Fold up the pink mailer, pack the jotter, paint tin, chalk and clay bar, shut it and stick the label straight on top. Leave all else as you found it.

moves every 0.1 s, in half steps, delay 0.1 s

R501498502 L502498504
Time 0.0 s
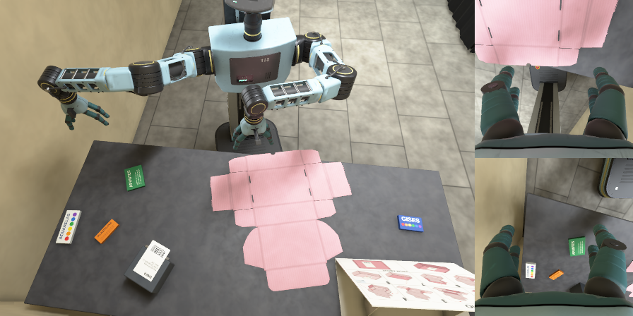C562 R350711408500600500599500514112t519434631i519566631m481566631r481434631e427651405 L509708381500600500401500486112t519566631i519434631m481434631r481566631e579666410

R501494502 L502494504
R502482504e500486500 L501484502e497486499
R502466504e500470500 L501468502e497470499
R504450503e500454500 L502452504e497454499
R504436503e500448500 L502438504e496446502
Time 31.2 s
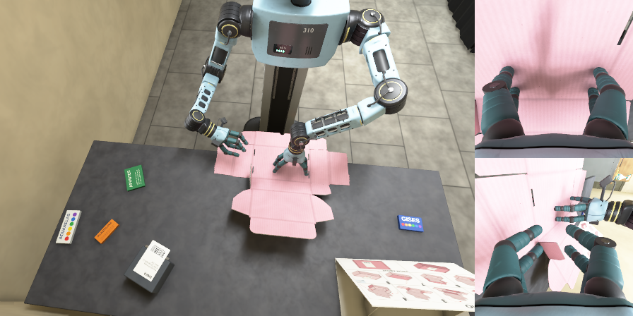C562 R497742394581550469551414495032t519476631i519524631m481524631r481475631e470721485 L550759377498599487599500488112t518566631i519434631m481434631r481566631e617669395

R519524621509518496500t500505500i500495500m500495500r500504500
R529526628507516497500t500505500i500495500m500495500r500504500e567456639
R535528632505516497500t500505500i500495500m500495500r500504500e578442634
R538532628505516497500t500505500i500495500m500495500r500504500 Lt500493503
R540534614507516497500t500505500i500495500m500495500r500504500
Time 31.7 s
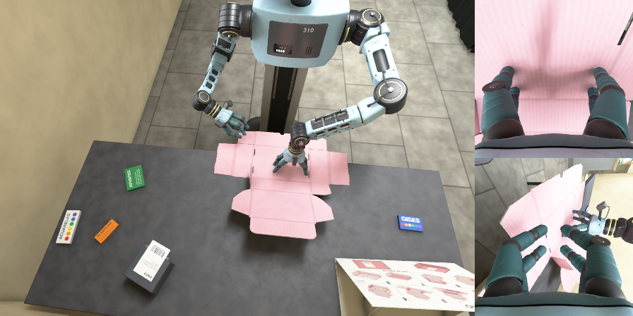C562 R502748422577549460547413483016t519485631i519517631m481517631r481481631e486711518 L550759377498599487599500488112t518566631i519434631m481434631r481566631e617669395

R540536596507516497500t500505500i500495500m500495500r500504500
R542538566505516496500t500505500i500495500m500495500r500504500
R543544540501514493500t500505500i500495500m500495500r500504500
R552552517497510488500t500505500i500495500m500495500r500504500 Li500512503
R562560504492508484500t500504500i500495500m500495500r500504500 Lt501493503
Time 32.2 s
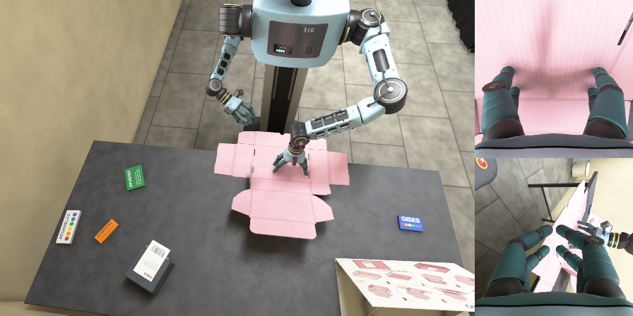C562 R511756438574548452541412475001t519493631i519509631m481509631r481487631e499701529 L550759377498599487599500488112t518566631i519434631m481434631r481566631e617669395

R573570497489506481500i500495500m500495500r500504500e543520473
R583574494488506479500r500504501e544526466
R583572494488504479500m500498500r500504500e539530462
R579564494488504479500r500505500 Lt500492502i500512504
R561552494489504481500t500504499i500495498m500497499r500503499
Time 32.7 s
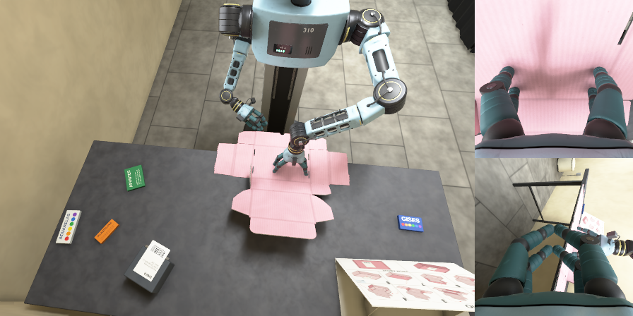C562 R527770437577532445526405482000t519494632i519507632m481505631r481491631e507706522 L550759377499599487599500488112t519566632i519434631m481434631r481566631e617669395

R542536491490504483500t500505498i500493497m500494498r500505498e502524471
R520516473492504488500m500495498r500504498e483522477
R506500455t500504498e477522480
R497486451
R496474458t500503498i500494497 Lt500493502i500513505
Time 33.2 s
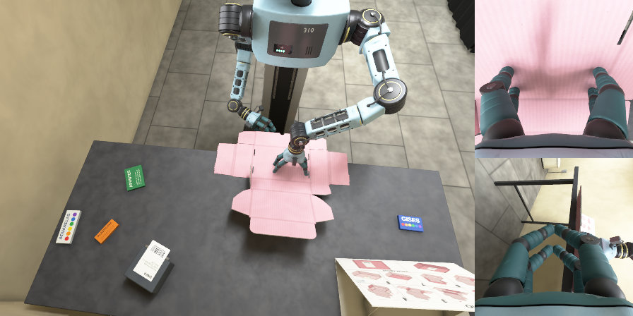C562 R534775432579520441516402488000t519495632i519507632m481505632r481492631e505711516 L550759377499599487599500488112t519566631i519434631m481434631r481566631e617669395

R496458473501500502500m500495498
R498444486t500504498i500493497
R499434489503500501500m500495497r500505497 L502516504
R501432488504500503500t500504498 Lt501494502
R499432485i500494497
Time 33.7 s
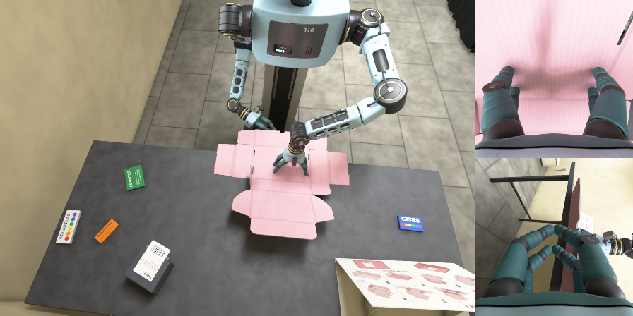C562 R533765428578522441517402487000t519494631i519506632m481503631r481491631e505708520 L550759377499599487599500489112t518565631i519434631m481434631r481566631e617669395

R498434481502500504500m500497498r500506498
R498438472502498504500t500503498r500505498 Lt500495502
R496444464504498505500
R496450453505500506500i500495498m500498499
R495458447506500508500e497518479 Li500513504
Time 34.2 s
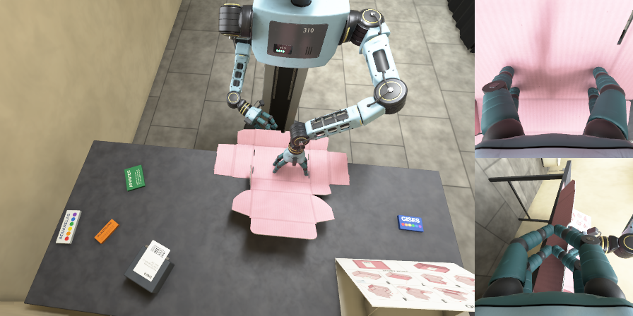C562 R533753424578525442520403485000t519494631i519506631m481502630r481490631e505706522 L550759377499599487599500489112t519565631i519434631m481434631r481566631e617669395

R494470441506500508500t500503499e498526468
R495480438506500508500m500499499r500505498
R494490435508500512500
R494496435509500515500r500505498 Lt501496503
R494506436511500519500
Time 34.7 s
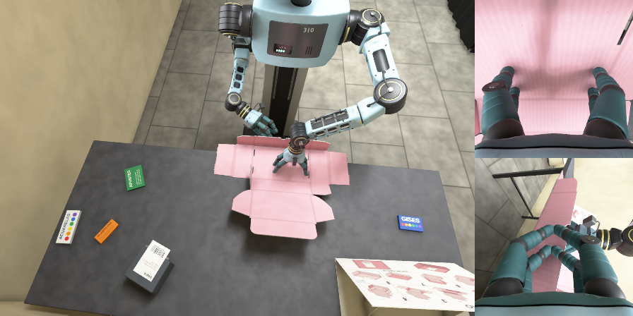C562 R531748411576534444527406480000t519494631i519506631m481502630r481490631e502713514 L550759377499599487599500489112t518565631i519434631m481434631r481566631e617669395

R495514438512502521500i500496498 Lt501496502i500513503
R497522446514502520500t500503499
R497522461512502516500
R500504500501500502500t500502499e505500502 Lt500495501i500512504
R501484539488500484500m500496498e507476543
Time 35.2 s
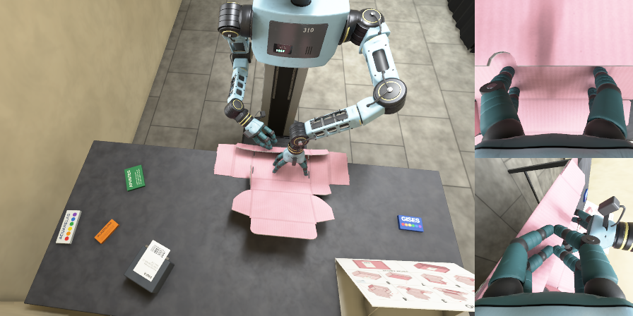C562 R530750402571547448537412472000t519494631i519506631m481506631r481494629e501718506 L550759377499599486599500489112t519566632i519435631m481434631r481566631e617669395

R502484579481500474500r500499501e509454580 Lt500495501
R498494605480500472500i500496498r500499500e506440592
R481510606487496482500m500496498e493446579
R461520591496492495500r500501499
R445516568505484511500r500502499
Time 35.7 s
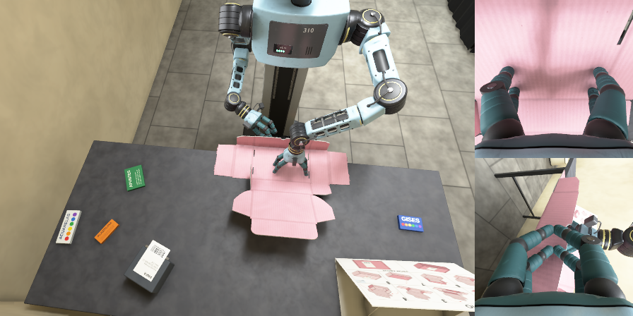C562 R530749418577531444525405482000t519493631i519506631m481505630r481492630e501708521 L550759377499599487599500489112t519566631i519434631m481434631r481566631e617669395

R439510549511476524500
R435502535514472531500
R432500525518470534500
R429498518519472535500m500496498r500503499 Lt500496502
R428498512516474534500e426512473
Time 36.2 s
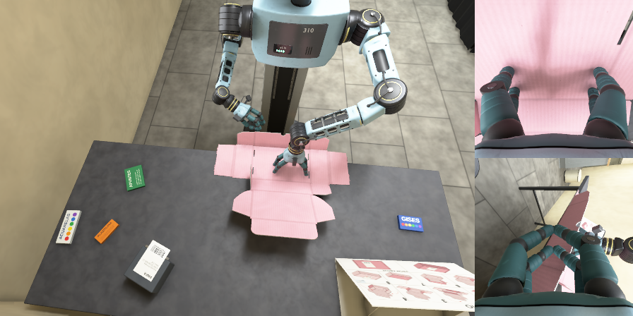C562 R517751428578549462545413480000t519493631i519506631m481505630r481492630e486708522 L550759377499599487599500489112t519566631i519434631m481434631r481566631e617669395

R448498507512480525500
Ri500497498
R491500500
hold
R500500500 Li500511505
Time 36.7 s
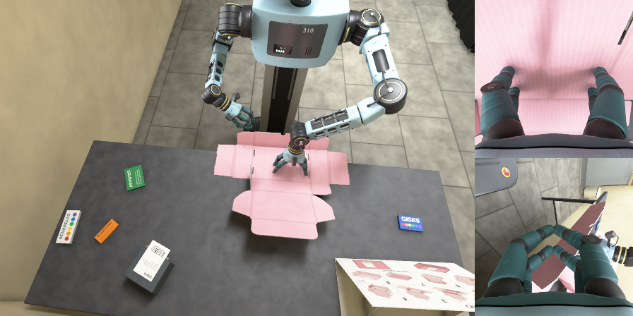C562 R508751430574562474558421479000t519494631i519507631m481505630r481492630e479709519 L550759377498599487599500489112t519566631i519435631m481434631r481566631e617669395

hold
R495506498500494504500 Li500511504
R480520494501482513500
R465526487505470520500 Lt500496501
R459524479505464524500
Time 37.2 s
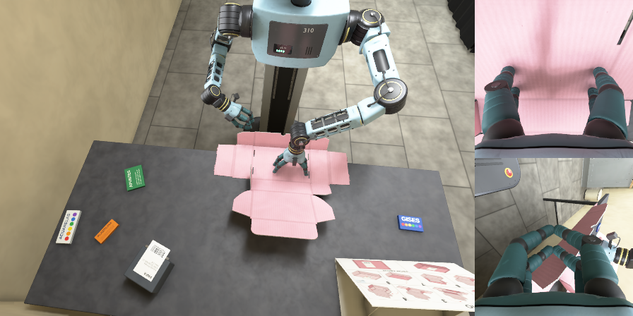C562 R506753430573565478562424483000t519494631i519507630m481505630r481492630e474710516 L550759377498599487599500489112t519566631i519434632m481434631r481566631e617669395

R460510466505468524500
R462496456504478518500
R467484445502488510500 Li500510503
R477476436
R489468430e488520426
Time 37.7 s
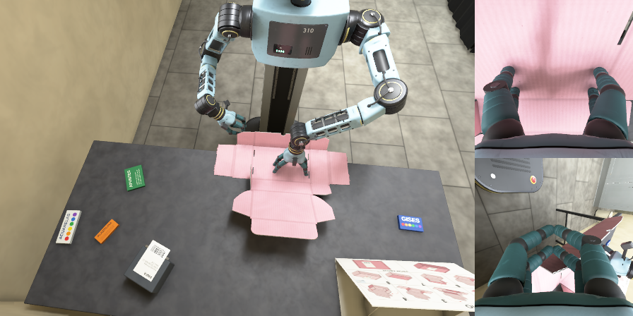C562 R498754422567574493574433493000t519494631i519507630m481505630r481492630e463715500 L550759377498599487599500489112t519566631i519434632m481434631r481566631e617669395

R498466430 Li500510503
R512468432
R529470434
R543478440 Li500510503
R551490449m500497499
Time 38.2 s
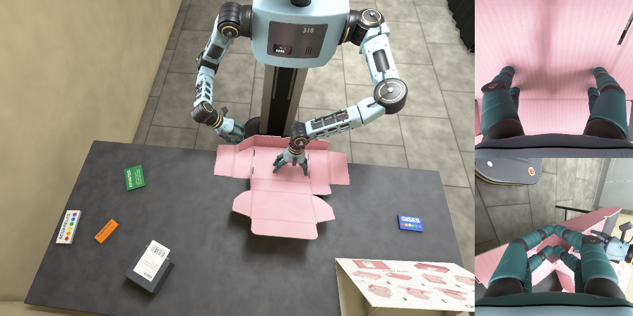C562 R499747407567574494574433493000t519494631i519507630m481505630r481492630e462718485 L550759377498599487599500489112t519566631i519434631m481434631r481566631e617669395

R556506458
R555520467
R557524476
R559522484 Lt500496502
R559518490
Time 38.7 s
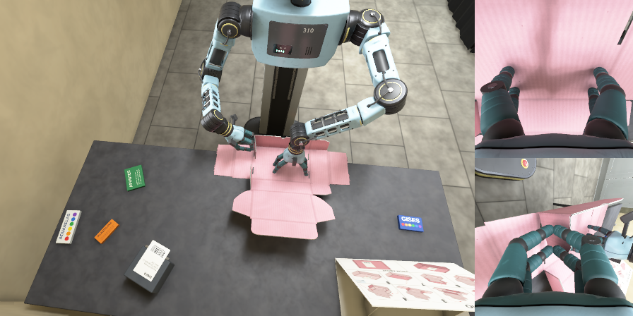C562 R510749399567574494574433493000t519493631i519506630m481505630r481492630e467720477 L550759377498599487599500489112t519566631i519434631m481434631r481566631e617669395

R556516496e531512495 Li500509503
R550514503t500502499e529510500
R543512511
R535512514
R527512516
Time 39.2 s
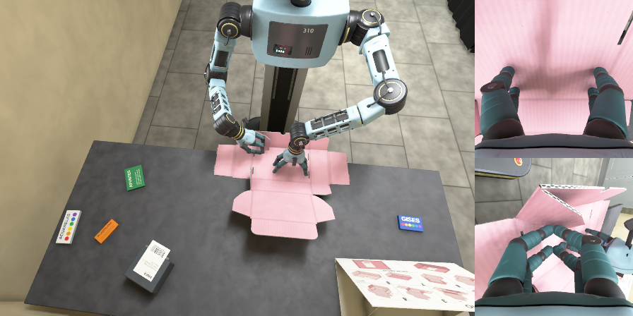C562 R520752399567574493574433493000t519493631i519506630m481505630r481492630e471722477 L550759377499599487599500489112t519566631i519434631m481434631r481566631e617669395

R518510516t500512493i500481489m500481489r500518490
R510506511t500524484i500466474m500466474r500534476
R492496497t500531477i500458461m500459461r500542463
R469484477
R442474470m500459461
